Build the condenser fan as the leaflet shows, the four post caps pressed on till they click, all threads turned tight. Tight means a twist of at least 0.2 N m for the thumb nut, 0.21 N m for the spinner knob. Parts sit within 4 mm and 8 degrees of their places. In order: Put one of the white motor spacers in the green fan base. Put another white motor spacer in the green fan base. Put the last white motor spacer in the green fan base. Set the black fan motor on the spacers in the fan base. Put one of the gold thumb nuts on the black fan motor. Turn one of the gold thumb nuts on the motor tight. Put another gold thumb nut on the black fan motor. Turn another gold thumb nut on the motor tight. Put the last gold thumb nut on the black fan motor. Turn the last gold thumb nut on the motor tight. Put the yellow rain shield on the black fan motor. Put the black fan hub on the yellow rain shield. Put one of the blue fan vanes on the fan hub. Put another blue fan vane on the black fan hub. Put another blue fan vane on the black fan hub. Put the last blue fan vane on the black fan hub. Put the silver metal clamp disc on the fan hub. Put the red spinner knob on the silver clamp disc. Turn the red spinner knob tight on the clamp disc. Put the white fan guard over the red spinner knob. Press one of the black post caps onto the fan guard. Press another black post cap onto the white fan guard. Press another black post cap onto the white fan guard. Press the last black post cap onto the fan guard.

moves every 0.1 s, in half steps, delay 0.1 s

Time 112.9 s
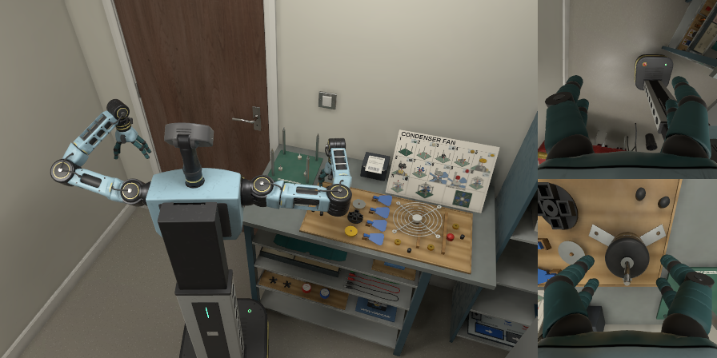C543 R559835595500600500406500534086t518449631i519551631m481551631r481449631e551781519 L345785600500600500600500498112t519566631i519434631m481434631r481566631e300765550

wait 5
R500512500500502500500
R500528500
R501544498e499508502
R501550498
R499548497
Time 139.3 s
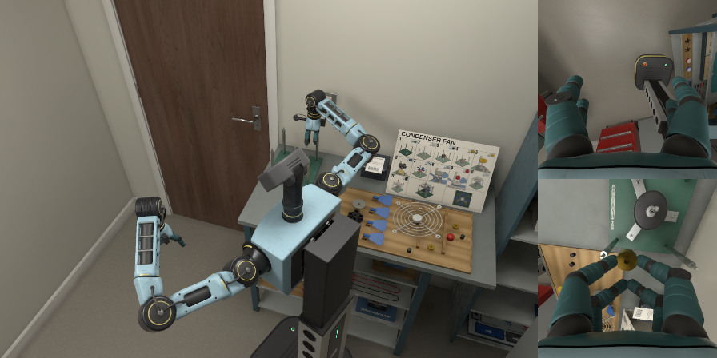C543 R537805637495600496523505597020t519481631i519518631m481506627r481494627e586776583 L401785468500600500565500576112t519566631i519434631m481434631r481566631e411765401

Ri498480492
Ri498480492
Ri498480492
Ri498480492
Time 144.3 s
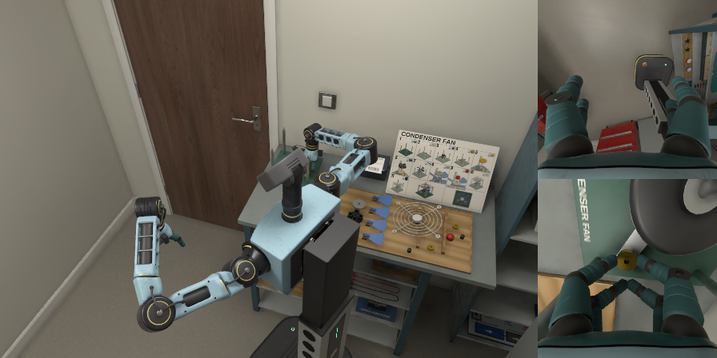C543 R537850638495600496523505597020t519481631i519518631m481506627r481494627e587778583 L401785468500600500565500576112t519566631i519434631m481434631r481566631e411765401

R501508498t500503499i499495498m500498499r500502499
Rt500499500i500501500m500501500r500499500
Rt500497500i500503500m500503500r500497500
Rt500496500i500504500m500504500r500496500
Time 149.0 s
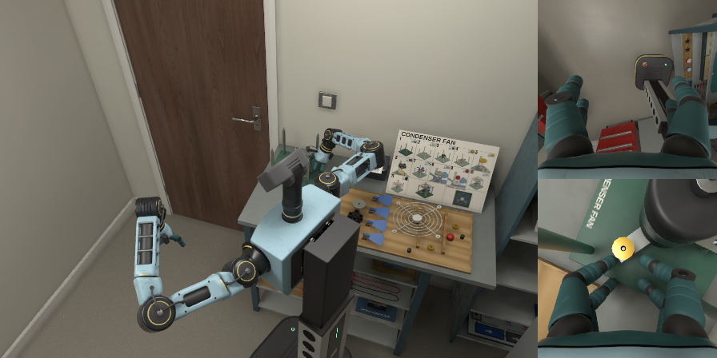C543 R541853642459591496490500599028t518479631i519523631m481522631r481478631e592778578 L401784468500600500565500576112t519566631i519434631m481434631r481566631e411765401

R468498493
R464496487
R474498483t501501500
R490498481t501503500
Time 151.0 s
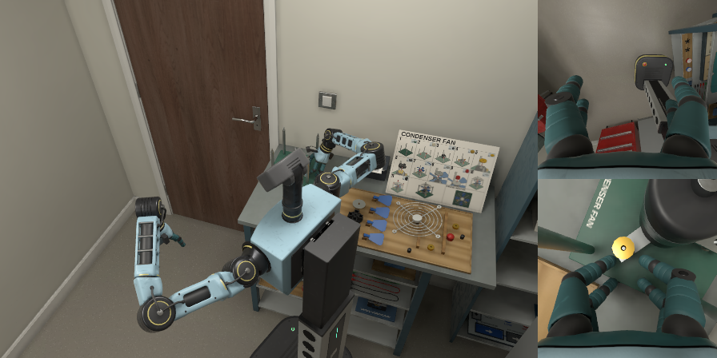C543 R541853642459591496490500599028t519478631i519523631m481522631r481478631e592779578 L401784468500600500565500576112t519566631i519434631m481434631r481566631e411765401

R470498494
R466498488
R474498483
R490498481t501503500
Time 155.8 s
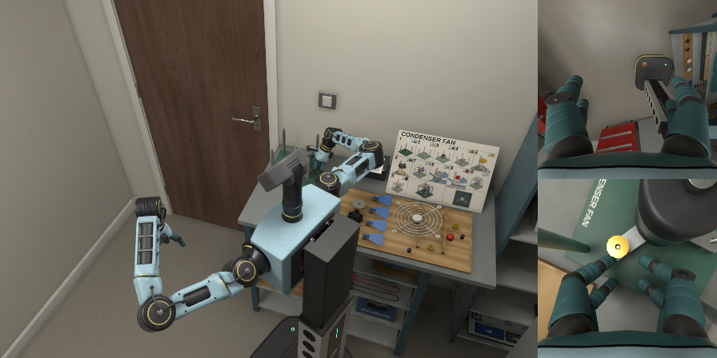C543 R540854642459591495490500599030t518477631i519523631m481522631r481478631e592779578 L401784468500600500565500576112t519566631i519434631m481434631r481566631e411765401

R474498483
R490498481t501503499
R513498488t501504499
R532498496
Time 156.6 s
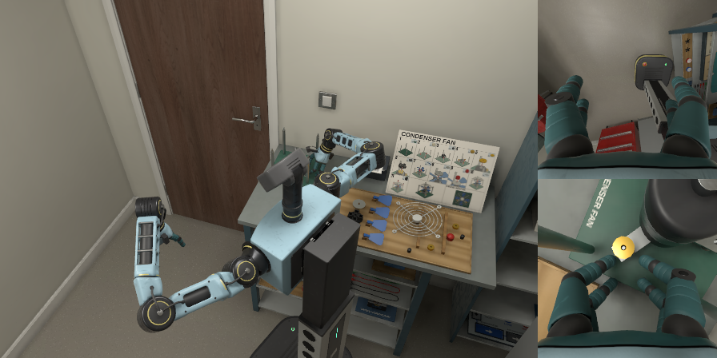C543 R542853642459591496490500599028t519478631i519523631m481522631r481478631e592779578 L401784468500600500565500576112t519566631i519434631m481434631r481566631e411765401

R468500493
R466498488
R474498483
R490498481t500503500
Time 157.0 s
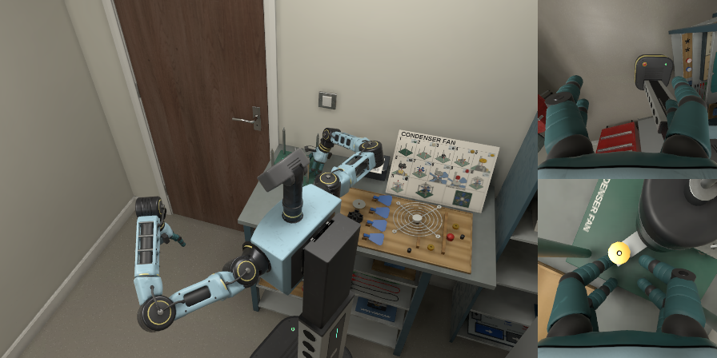C543 R538853641459591496490500599032t519474631i519523631m481522631r481478631e592779579 L401784468500600500565500576112t519566631i519434631m481434631r481566631e411765401

R514498486t500504500
R532498496t500504500
R537498511t500501500
R526498521
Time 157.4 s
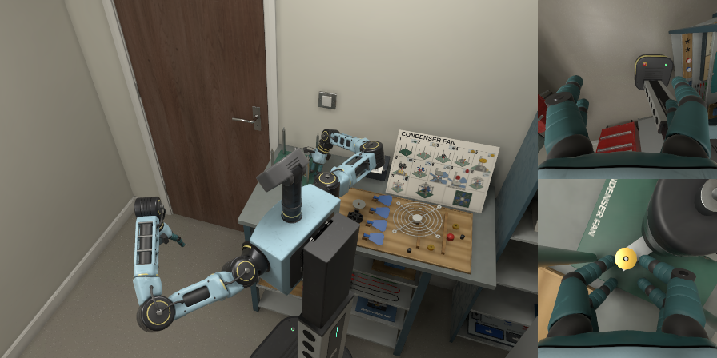C543 R539853640459591496490500599028t519479631i519523631m481522631r481478631e594778577 L401785468500600500565500576112t519566631i519434631m481434631r481566631e411765401

R502498516t500499500
R481500505
R467500495
R466498488
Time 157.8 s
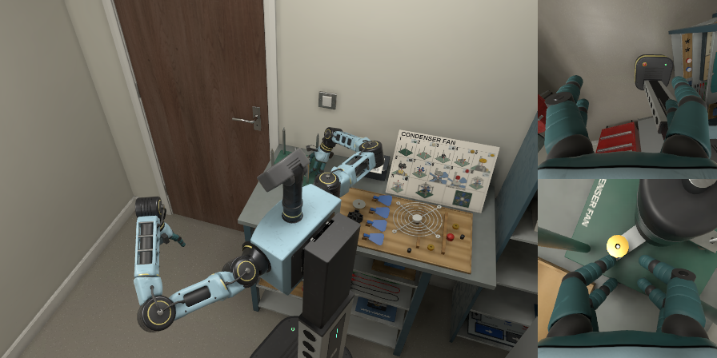C543 R540854642459591495490500599029t518477631i519523631m481522631r481478631e592778578 L401785468500600500565500576112t519566631i519434631m481434631r481566631e411765401

R474498483
R490498481
R513498488
R531498498t500503500
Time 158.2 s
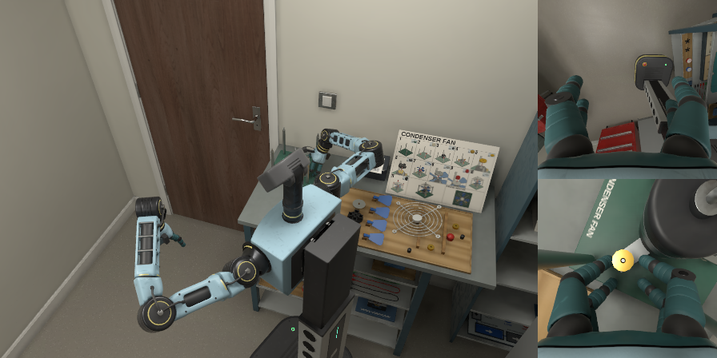C543 R537853640459591496490500599030t518476631i519523631m481522631r481478631e593778578 L401785468500600500565500576112t519566631i519434631m481434631r481566631e411765401

R535498510t500501500
R527498519
R502500516
R481500505
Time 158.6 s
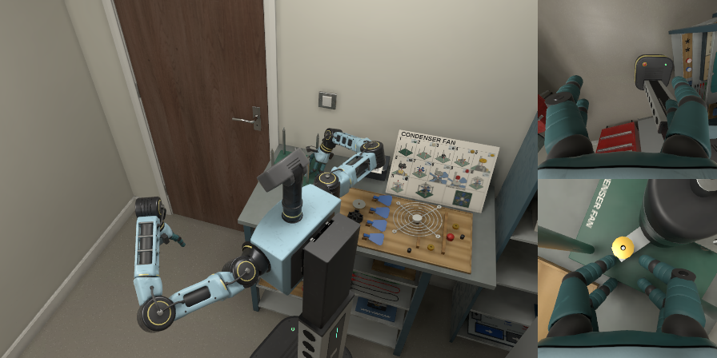C543 R542853642459591496490500599029t519478631i519523631m481522631r481478631e592778578 L401784468500600500565500576112t519566631i519434631m481434631r481566631e411765401

R468500493
R466498488
R474498483e502504494
R490498481e512504487
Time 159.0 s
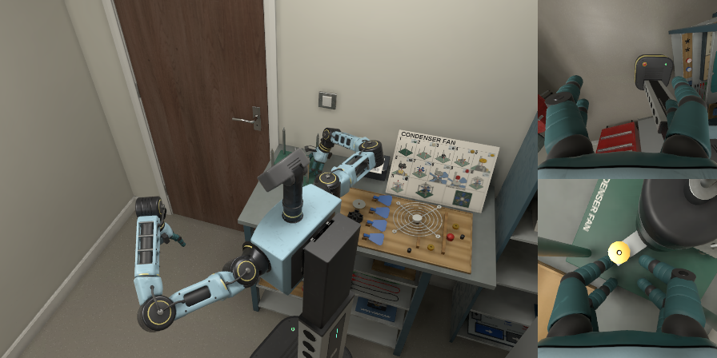C543 R538853641459591495490500599032t518475632i519523631m481522631r481478631e592778579 L402784468500600500565500576112t519566631i519434631m481434631r481566631e411765401

R513498488e516504483
R531498498t501503499e512502486
R535498510t500501499e501504498
R527498519
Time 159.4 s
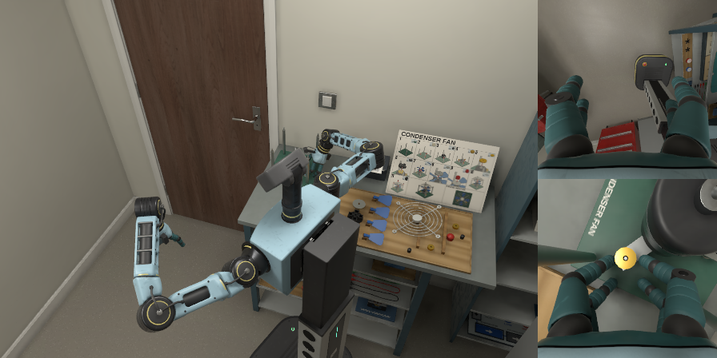C543 R540853640459591496490500599029t519478631i519523631m481522631r481478631e594779577 L401785468500600500565500576112t519566631i519434631m481434631r481566631e411765401

R502500516t500499500
R481500505
R467500495
R466498488
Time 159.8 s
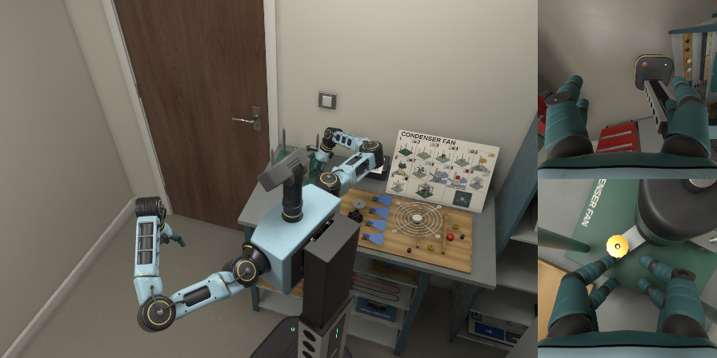C543 R540854642459591495490500599029t518477631i519523631m481522631r481478631e592779578 L401785468500600500565500576112t519566631i519434631m481434631r481566631e411764401

R474496483
R490498481t500503500
R514498486t500504500
R532498496
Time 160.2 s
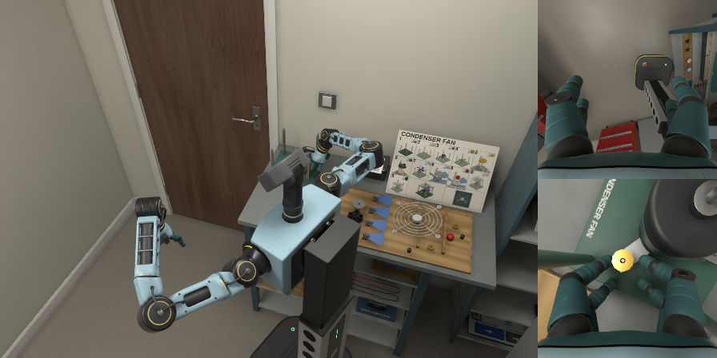C543 R537853640459591496490500599030t518476631i519523631m481522631r481478631e593779577 L401785468500600500565500576112t519566631i519434631m481434631r481566631e411764401

R535498510
R526498521
R502500516t500499500
R481500505
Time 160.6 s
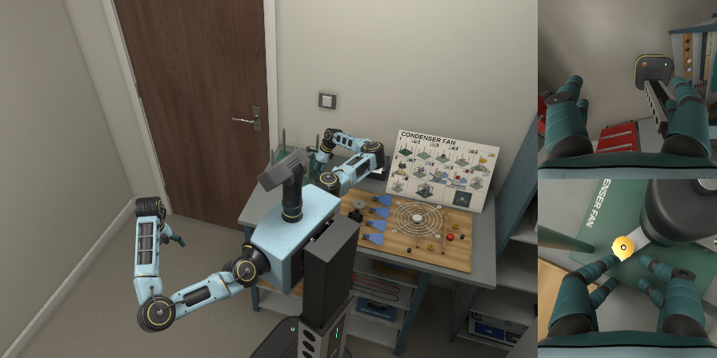C543 R542853642459591496490500599028t518478631i519523631m481522631r481478631e592779578 L401784468500600500565500576112t519566631i519434631m481434631r481566631e411765401

R468500493
R466498488
R476496484
R490498481t501503500
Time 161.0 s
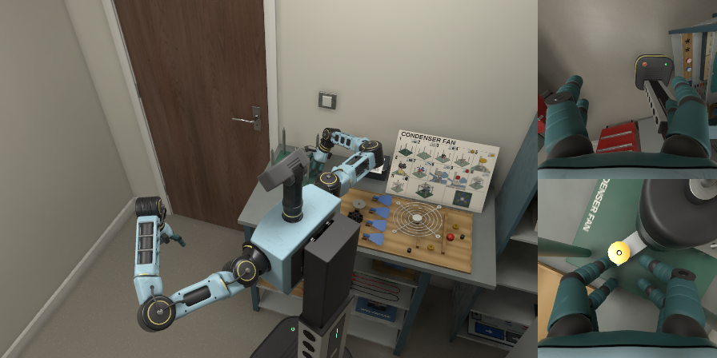C543 R538854641459591496490500599032t518474632i519523631m481522631r481478631e592779579 L401784468500600500565500576112t519566631i519434631m481434631r481566631e411764401

R514498486t501504499
R532498496
R534498512
R526498521t500499500
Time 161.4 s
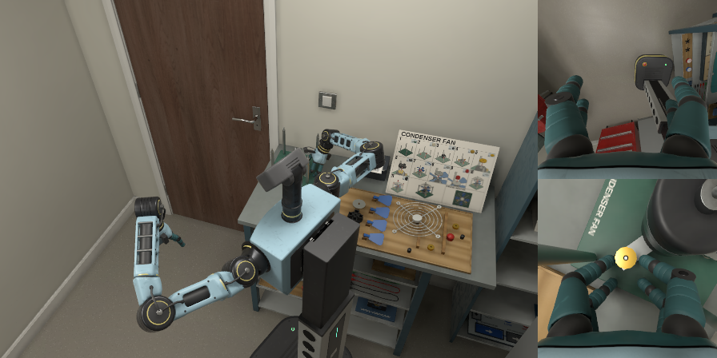C543 R540853640459591496490500599028t519478631i519523631m481522631r481478631e594779577 L401785468500600500565500576112t519566631i519434631m481434631r481566631e411765401

R502500516t500499500
R481500505
R468498493
R466496488
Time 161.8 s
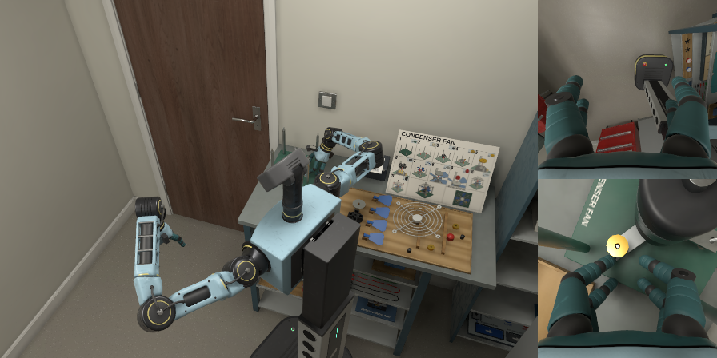C543 R540854642459591495490500599030t519477631i519523631m481522631r481478631e592779578 L401785468500600500565500576112t519566631i519434631m481434631r481566631e411764401

R474498483
R490498481t500503500
R514500486t500504500
R531498493t500504500
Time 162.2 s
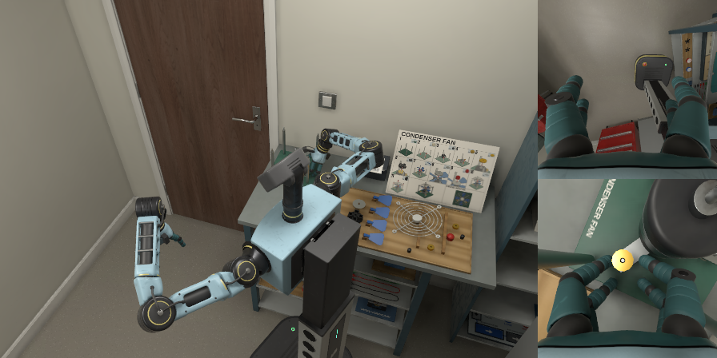C543 R537853640459591496490500599030t519476631i519523631m481522631r481478631e593778578 L401785468500600500565500576112t519566631i519434631m481434631r481566631e411764401

R531498498t500501500
R520498499
Rt500499500
hold
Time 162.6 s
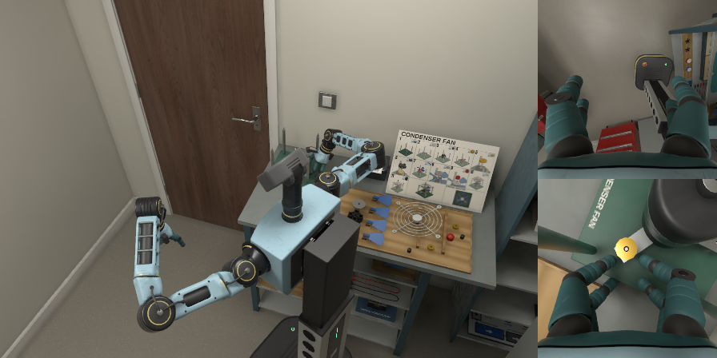C543 R541853640459591496490500600028t519478631i519523631m481522631r481478631e594778576 L401784468500600500565500576112t519566631i519434631m481434631r481566631e411765401

hold
hold
R507498509
R507498520
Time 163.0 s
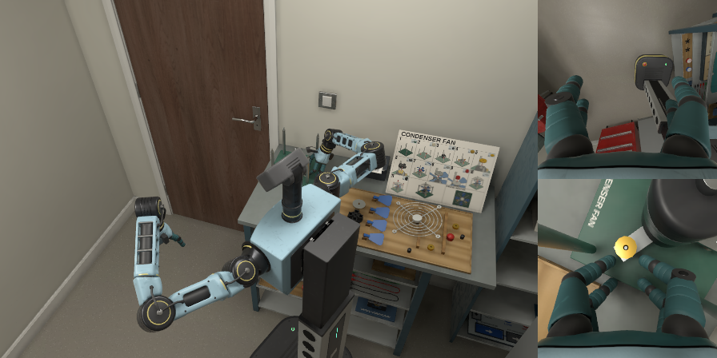C543 R541853640459591496490500600029t519478631i519523631m481522631r481478631e594778577 L401785468500600500565500576112t519566631i519434631m481434631r481566631e411765401

R497498518
R481500505
R468498493
R466498488
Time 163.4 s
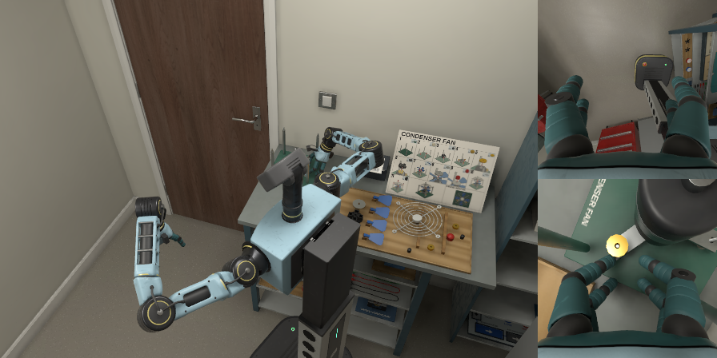C543 R540854643459591496490500599029t518478631i519523631m481522631r481478631e592778578 L401784468500600500565500576112t519566631i519434631m481434631r481566631e411765401

R474498483
R490498483e509504489
R513498488e516504481
R529498497t501503500e512506486
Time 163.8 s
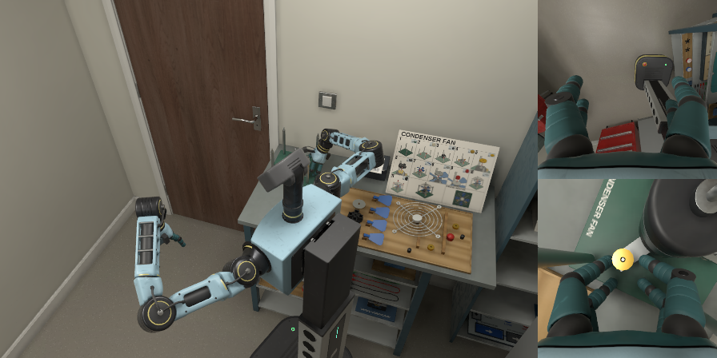C543 R537853640459591496490500599030t518476631i519523631m481522631r481478631e593779577 L401785468500600500565500576112t519566631i519434631m481434631r481566631e411765401

R535498510
R527498519t500501500
R502498516t500499500
R481500505
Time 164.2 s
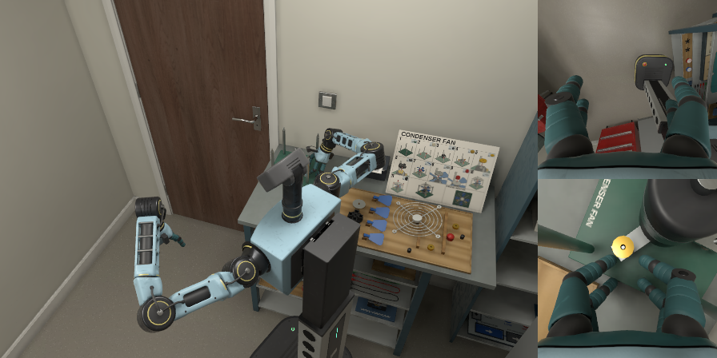C543 R542853642459591496490500599028t519479631i519523631m481522631r481478631e592779578 L401784468500600500565500576112t519566631i519434631m481434631r481566631e411765401

R468500493
R466498488
R474498483t500501500
R490498481
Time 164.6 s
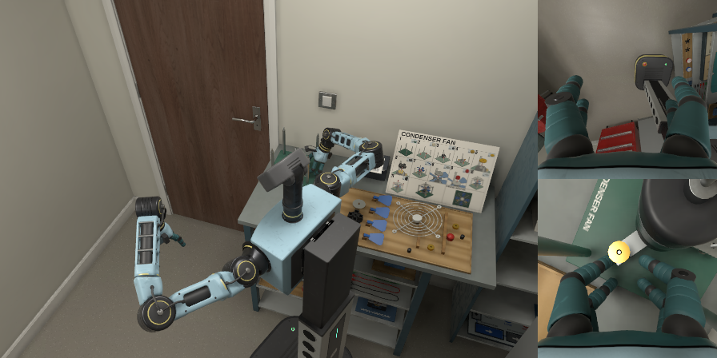C543 R538853641459591496490500599032t518474632i519523631m481522631r481478631e592779578 L401784468500600500565500576112t519566631i519434631m481434631r481566631e411765401

R514498486t500504499
R532498496
R535498510
R526498521t500499500
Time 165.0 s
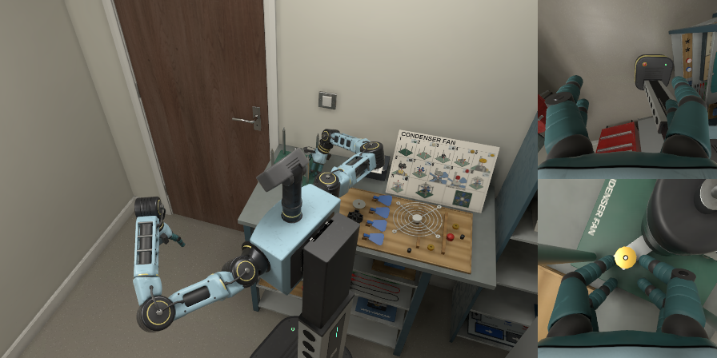C543 R540853640459591496490500599029t518478631i519523631m481522631r481478631e594779577 L401785468500600500565500576112t519566631i519434631m481434631r481566631e411765401

R502500516t500499500
R481500505
R468500493
R468498489
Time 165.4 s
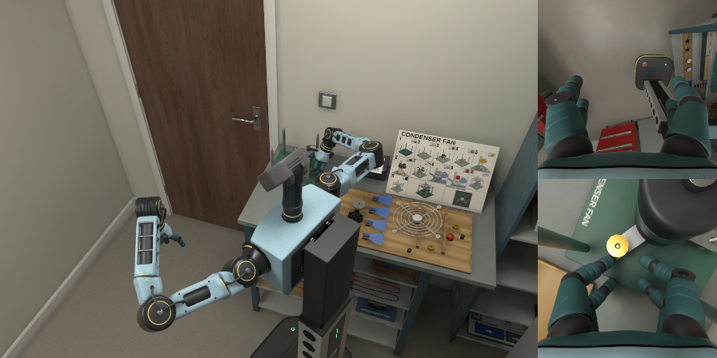C543 R540854642459591495490500599030t518477631i519523631m481522631r481478631e592779578 L401785468500600500565500576112t519566631i519434631m481434631r481566631e411765401

R476496484
R490498481t501503500
R512498486t501504500
R532498496
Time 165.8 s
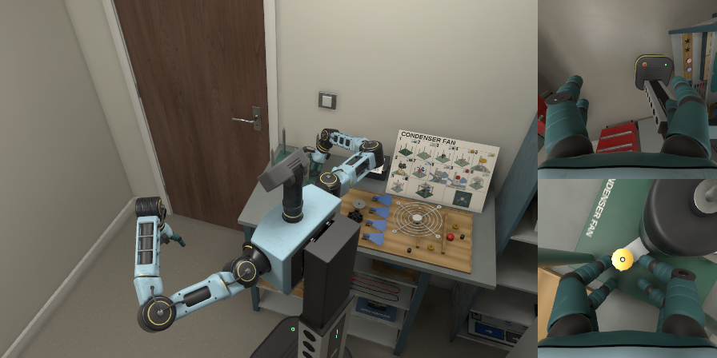C543 R537853640459591496490500599030t518476631i519523631m481522631r481478631e593779577 L401785468500600500565500576112t519566631i519434631m481434631r481566631e411765401

R534498512
R526498521t500499500
R502500516
R483500506
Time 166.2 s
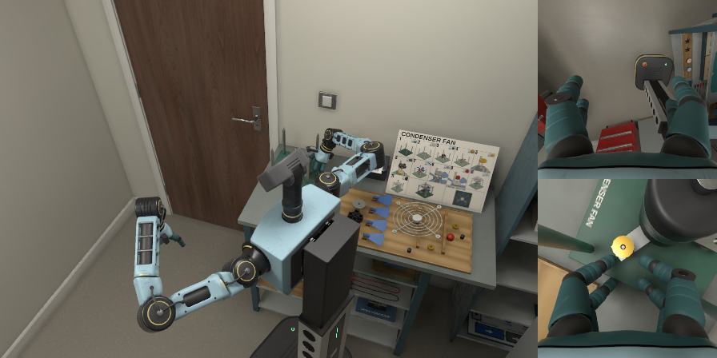C543 R542853642459591496490500599029t519478631i519523631m481522631r481478631e592779578 L401784468500600500565500576112t519566631i519434631m481434631r481566631e411765401

R468498493
R466498488
R474498483
R490498481t500503500
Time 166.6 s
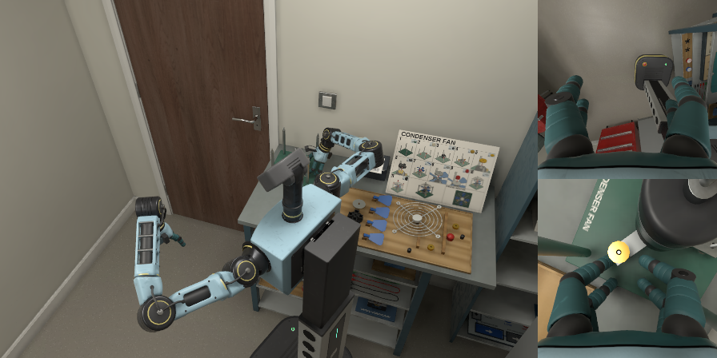C543 R538853641459591496490500599032t518474631i519523631m481522631r481478631e592779579 L401784468500600500565500576112t519566631i519434631m481434631r481566631e411765401

R514498486t500504499
R532498496t500504499e513504484
R535498510t500502500e504506495
R526498521t500500501
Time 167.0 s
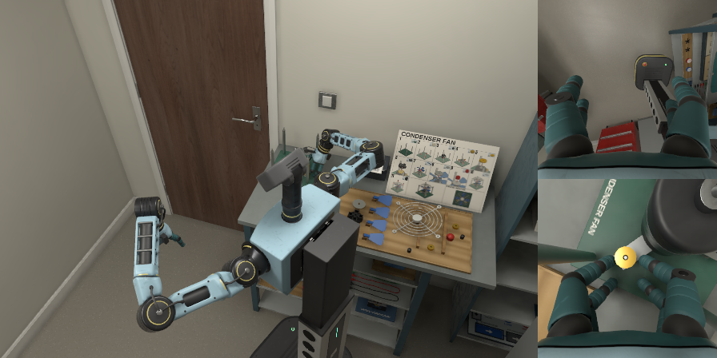C543 R540853640459591496490500599028t518478631i519523631m481522631r481478631e594779577 L401785468500600500565500576112t519566631i519434631m481434631r481566631e411765401

R502500516t500499500
R483500506t500499500
R468500493
R466498488
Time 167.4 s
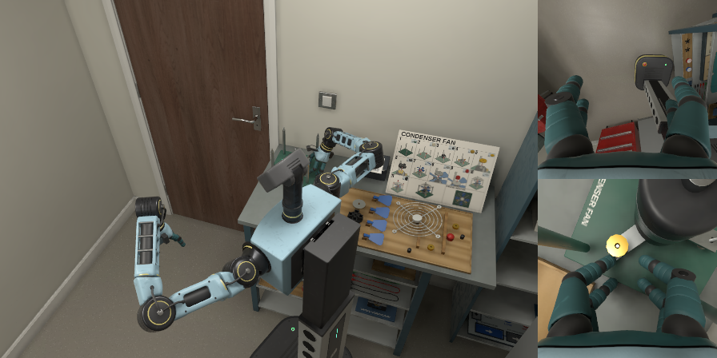C543 R540854643459591495490500599029t518478631i519523631m481522631r481478631e592779578 L401784468500600500565500576112t519566631i519434631m481434631r481566631e411765401

R474496483
R490498481
R514498486t501503499
R532498496t501503499
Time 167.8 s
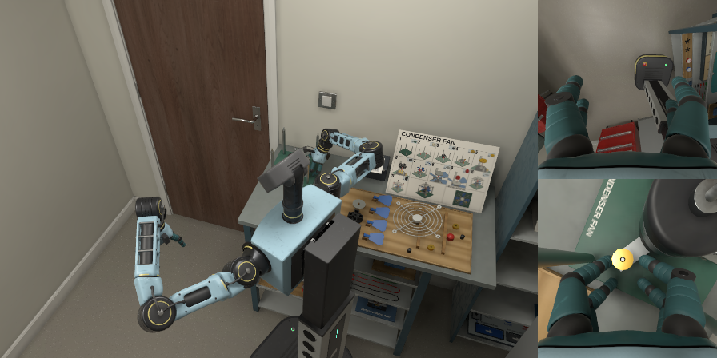C543 R537853640459591496490500599030t518476631i519523631m481522631r481478631e593779577 L401785468500600500565500576112t519566631i519434631m481434631r481566631e411765401

R534498512
R526498521t500500501
R502500516t500499501
R481500505
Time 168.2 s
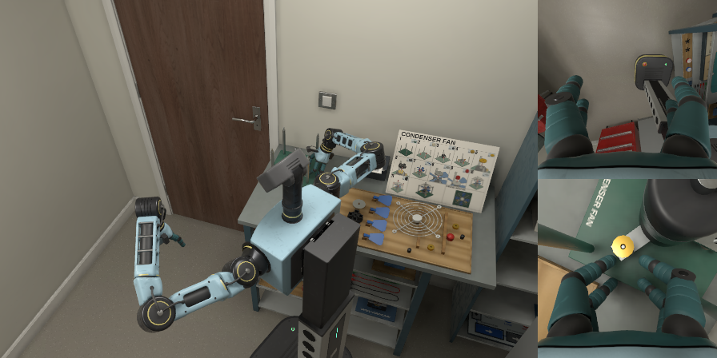C543 R542853642459591496490500599029t519478631i519523631m481522631r481478631e592779578 L401784468500600500565500576112t519566631i519434631m481434631r481566631e411765401

R468498493
R466498488
R474498483t500501499
R490498481t500503499
